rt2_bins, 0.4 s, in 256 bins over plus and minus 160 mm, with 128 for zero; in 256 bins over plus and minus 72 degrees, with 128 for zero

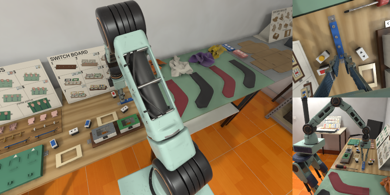R 559 44 48, -1 0 -100, -100 -5 1, 18. Base. Camera -8 105 687, 60 -25 -76, -38 -93 0

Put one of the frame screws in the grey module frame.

0 127 127 118 128 128 128 222 128 128 128
